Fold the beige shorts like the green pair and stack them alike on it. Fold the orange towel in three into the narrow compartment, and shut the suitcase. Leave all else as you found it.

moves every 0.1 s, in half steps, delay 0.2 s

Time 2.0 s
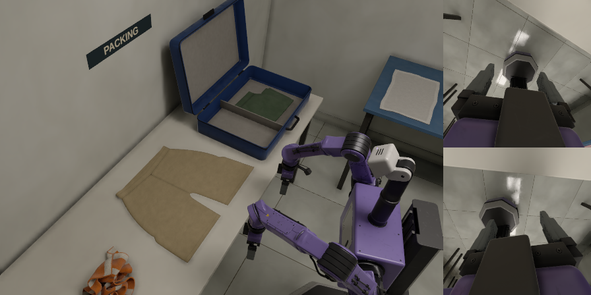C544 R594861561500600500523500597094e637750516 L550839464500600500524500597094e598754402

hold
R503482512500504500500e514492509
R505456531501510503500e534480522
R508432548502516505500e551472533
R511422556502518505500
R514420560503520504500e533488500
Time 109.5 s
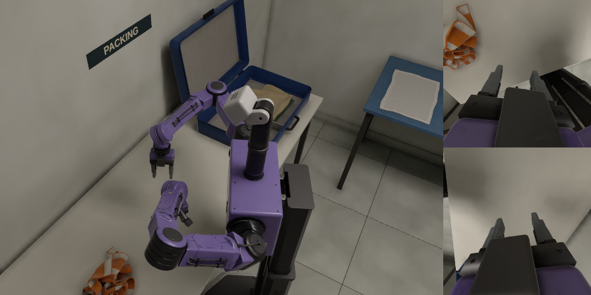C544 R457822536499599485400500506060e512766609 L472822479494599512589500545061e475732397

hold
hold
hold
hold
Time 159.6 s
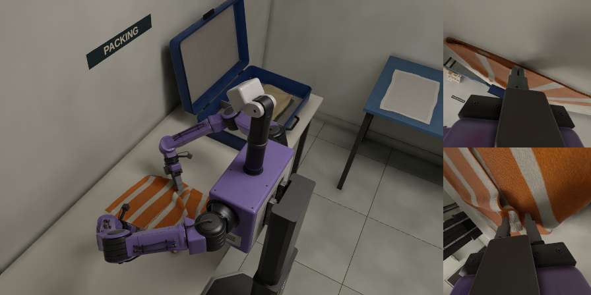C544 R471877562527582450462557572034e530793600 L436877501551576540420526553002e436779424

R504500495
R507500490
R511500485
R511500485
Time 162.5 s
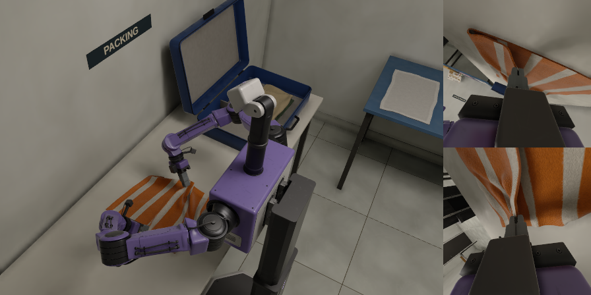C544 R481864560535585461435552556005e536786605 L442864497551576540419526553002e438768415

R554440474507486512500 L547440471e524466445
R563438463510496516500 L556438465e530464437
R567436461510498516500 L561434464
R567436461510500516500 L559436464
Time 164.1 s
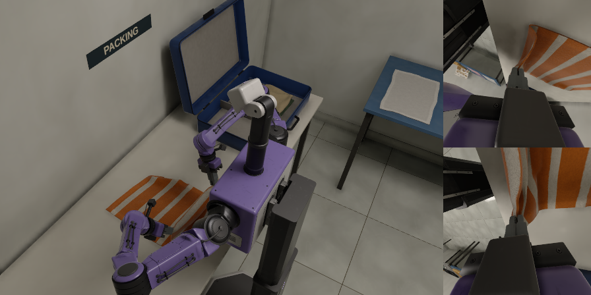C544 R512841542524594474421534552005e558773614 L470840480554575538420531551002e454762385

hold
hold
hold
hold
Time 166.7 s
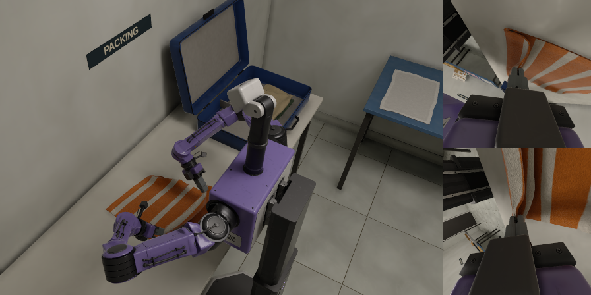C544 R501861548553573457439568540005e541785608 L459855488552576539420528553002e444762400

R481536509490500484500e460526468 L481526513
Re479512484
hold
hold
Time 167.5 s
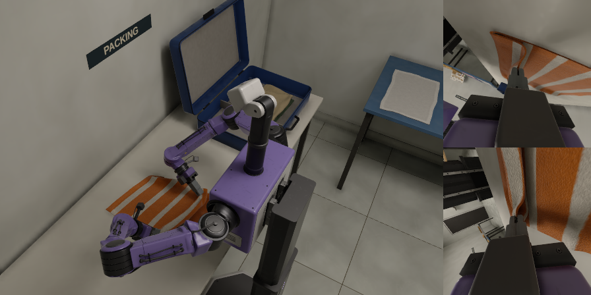C544 R497870550562562452448578534004e531793600 L454860491551576540420526554002e441765405

L500500500
hold
hold
R495498502
R489496506
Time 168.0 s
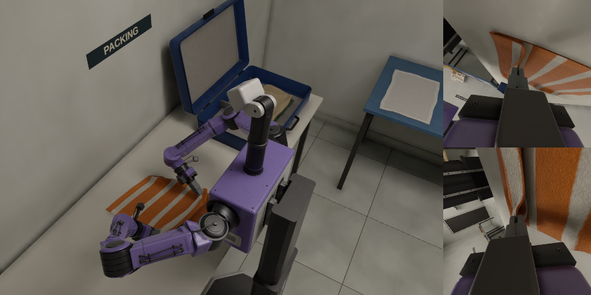C544 R497870550563561452449579534004e530793600 L454860491551576540420526554002e441765405

R483494508500498500500
R483494508502498501510
R486496507502500501504
R491496505500500500497
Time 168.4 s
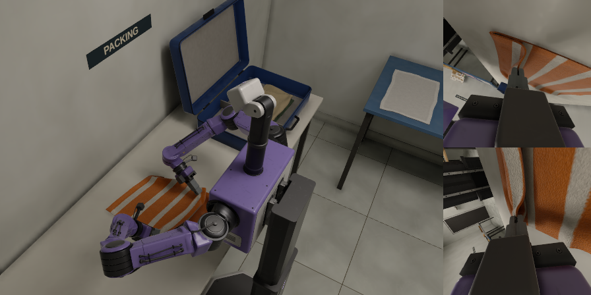C544 R494869552563562453448579534014e529792599 L454860491551576540420526554002e441765405

R494498504
R495496502
R494496504
R492496503
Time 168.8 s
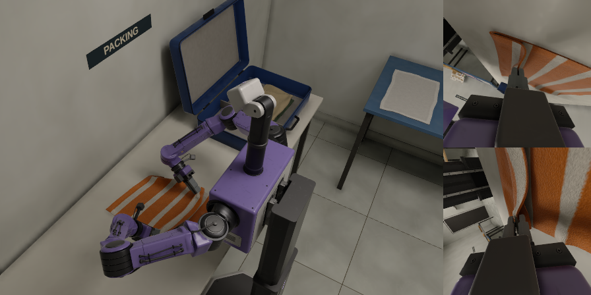C544 R493869552563562453448579534011e528792599 L454860491551576540420526554002e441765405

R491496505
R491496505
hold
hold
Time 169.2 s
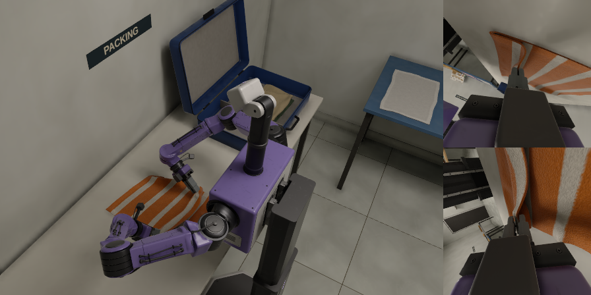C544 R492868553563562453448579534011e527792598 L454860491551576540420526554002e441765405

hold
R500500500500500500497
R500500500500500500490
hold
hold
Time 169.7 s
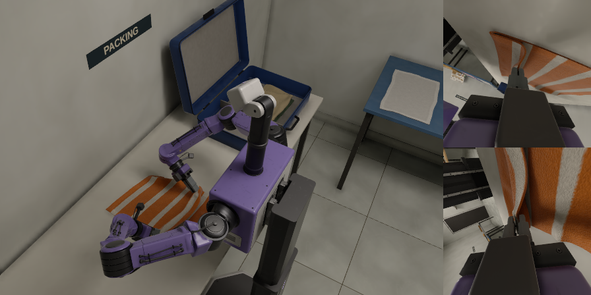C544 R491868553563562453448579534004e527791598 L454860491551576540420526554002e441765405

hold
R499500502502500501500 L497500501
R495504506504502506500 L488508507
R488508512509502513500e515502509 L476516513
R484510515511502518500e520500514 L469524519
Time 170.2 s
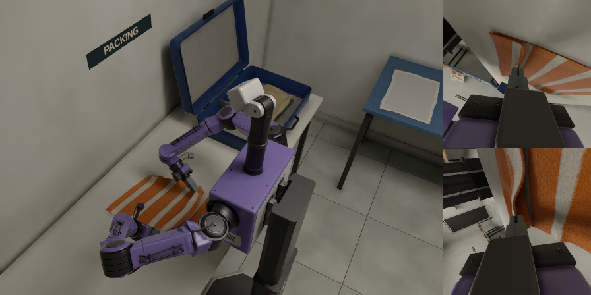C544 R491868553563562453448579534004e527791598 L454860491551576540420526554002e441765405

R483512517512502521500 L467524520
R483512517511502523500 L467526520
R483512518513502524500 L465524519499500502500
R483510518513502524500 L465526519
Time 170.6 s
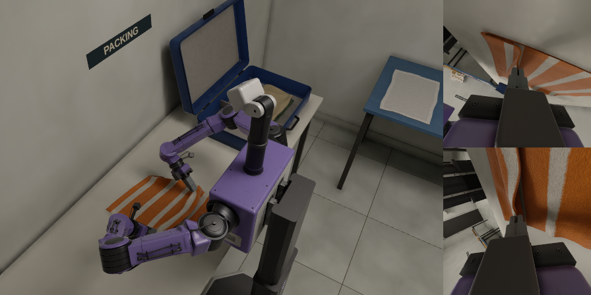C544 R489870556555571456441571540004e530791600 L449864494551576540420526554002e439769411

R483510518513502524500 L467524520498502499500
R484514515513502524500 L469526519
R485518513515502525500 L474530517
R486522511515502525500 L477532516
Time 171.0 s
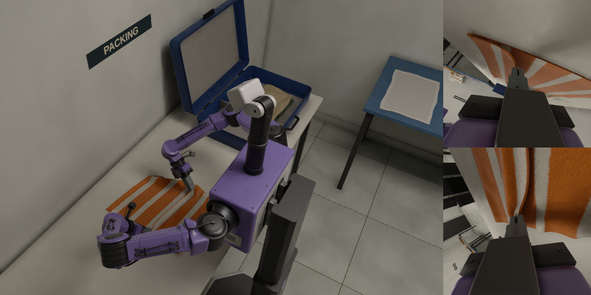C544 R486871559546580461434560545004e532790602 L444868497551576539420526554002e437771416

R488522512515502525500 L478532514
R487522514514500526500 L479532512e499530522
R488520512515500525500e526508510 L481530513
R491514509511500518500e519508507 L487522509
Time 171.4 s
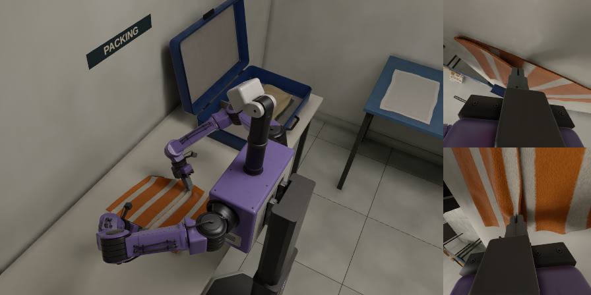C544 R483875561532589468426545551004e537789605 L439874500552576539420527554002e436776423

Re509502504 L493512506
hold
hold
hold
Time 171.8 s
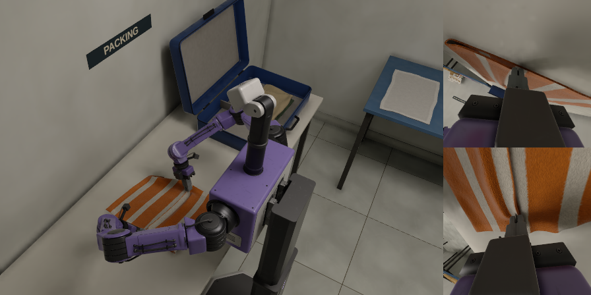C544 R482877562524594474422534553004e539790606 L437878501552576539420527554002e436779424

R499500502500500500510 L498498499500500500510
R499498502500500500521 L500496500500500500518
R497498501 L500494500
R497494501500500500503 L501494498500500500505
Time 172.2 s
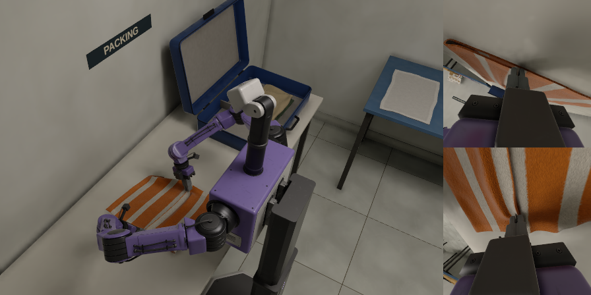C544 R482877562523594474422534553014e539789606 L437878501552576539420526554012e436779424

R494482504 L494484493
R491468505 L489474486500500500505
R490456507 L482464483
R490456507502502501503 L481462484499500502500
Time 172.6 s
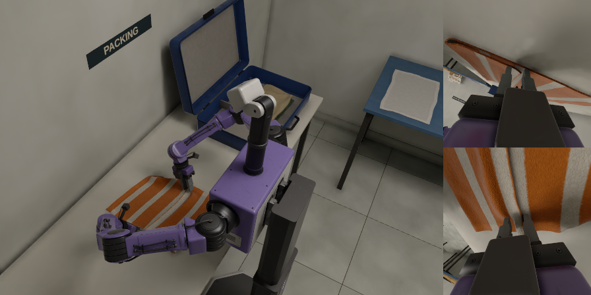C544 R482876563523594474422534553028e539789606 L436877501552576539420526554025e436779424

R485466508504514500500e506488505 L472470503497500507500
R481480513508528502500e503490504 L465480523493502514503
R476492518513540501500e503490504 L457488540491504520500
R474496523514542502500e503488504 L455490545489504524500
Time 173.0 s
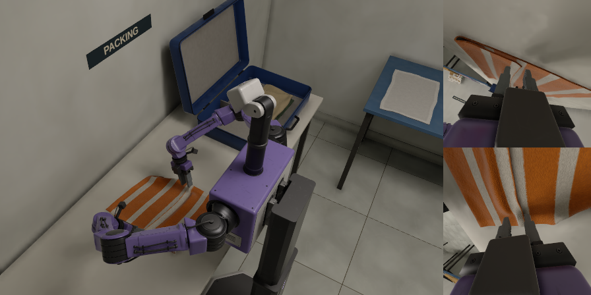C544 R480869564523594474423533555031e539785607 L433870499551577539420525554030e436774421

R475496521514542502500 L456490546489504524500
R475494521514542502504 L455490545489504524503
R475494519514542502500 L455490543489504524500
R475494519514542504500 L455488545489504524500e501486555
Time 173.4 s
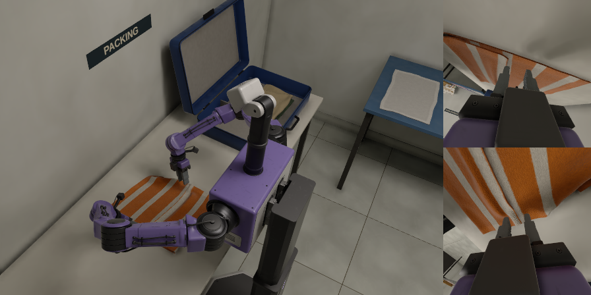C544 R475868568515596477441527576033e539783608 L425868507540586532418518555036e435770432

R475494521514542504500 L455488545490502522500
R476494522514542504500 L455490545490502522503
R476494522513542501500e492490498 L455490545490502522500
R475494521514542502503e490492498 L455488545489504524500
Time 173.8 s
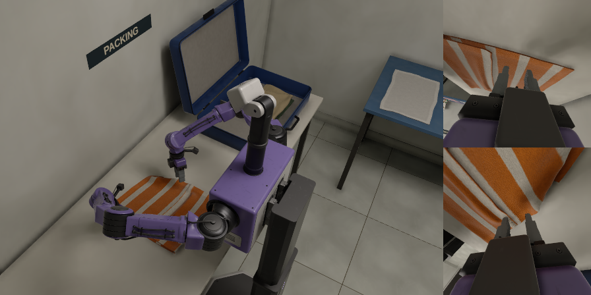C544 R471867571509598482459520589035e539781608 L418867514530592526418511556036e435768440

R475494521514542502500e493496497 L453488544489504524500
R477494520514542502504 L456490541490504522500
R477492520514542502500 L469492529492502516500
R477496520514542502500
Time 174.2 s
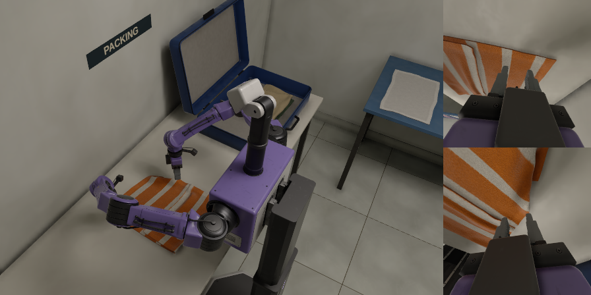C544 R466866575504599489485511598039e537779607 L409865522517597519418503557039e437766453

R476494522514542502500
R477494520512540503500
R485494513508528502500
hold
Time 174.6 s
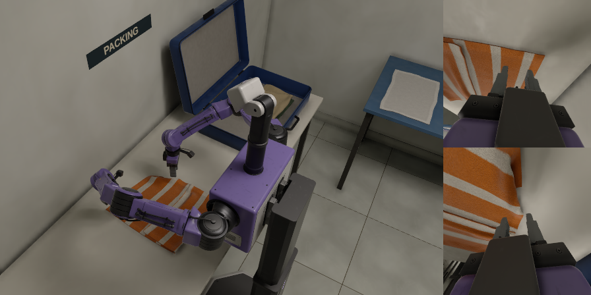C544 R462865579501600497511503599039e534776606 L406864525512598517418500557039e438766456

R498500504502504501500
hold
R500500500
B501500500
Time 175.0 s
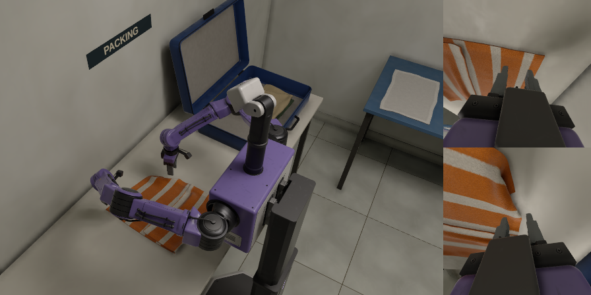C544 R461864580500600500520500598039e534776606 L406864525511598517418500557039e438766456

B509500500
B523500500
B535500500
B535500500
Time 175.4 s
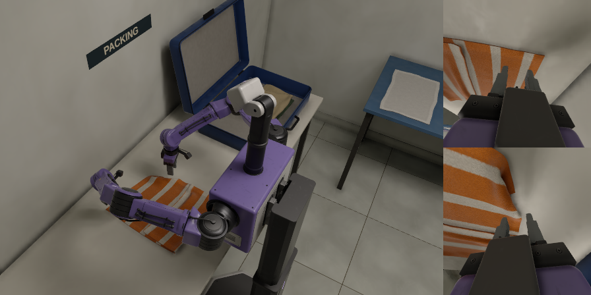C544 R460864581499600500520500598039e533776606 L406864526511598517418499557039e437766456

B524500500
hold
hold
hold
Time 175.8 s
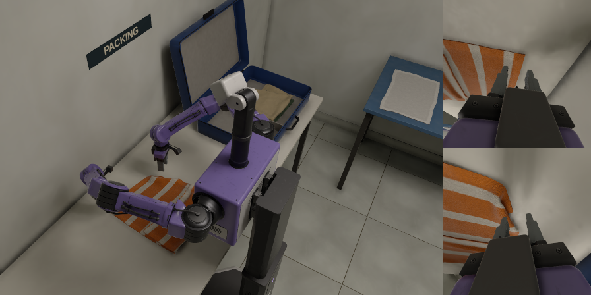C544 R447866588501600499520501598039e522776613 L392866533513598516418501557039e426766462

hold
hold
hold
hold
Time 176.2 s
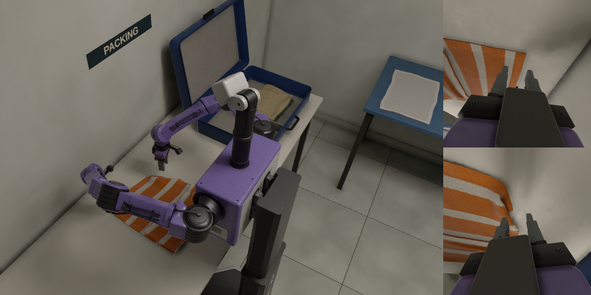C544 R451863586499600500520500598039e522776612 L396862531511598517418499557039e427766462

hold
hold
hold
hold
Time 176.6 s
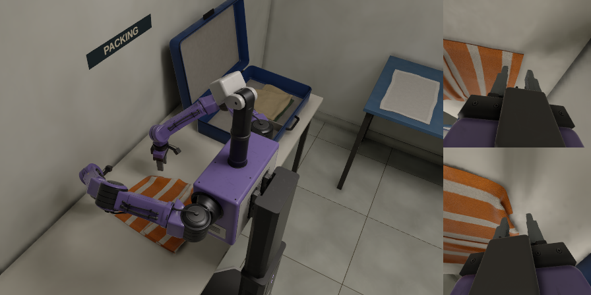C544 R448865587500600500520500598039e522776612 L393865532512598517418500557039e426766462

hold
R496516505503498499500 L498520504496500503500
R497528507503496499500 L503532504493500506500
R496540509505494498500 L506546505490498507500
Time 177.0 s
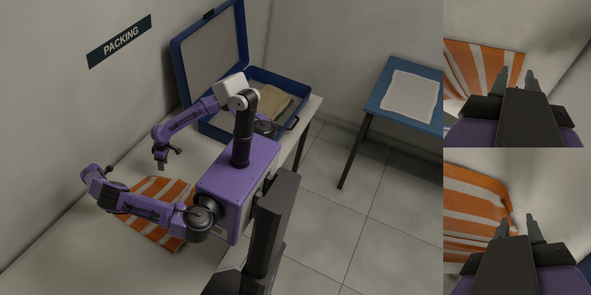C544 R449864587500600500520500598039e522776612 L394864532512598517418500557039e426766462

R493542510505494498500 L504548506489498506500
R492544512507494499500 L502552505489498506500
R491544509505494498500 L500548504489500506500
R495544502504496500500e486526487 L501540503493500506500
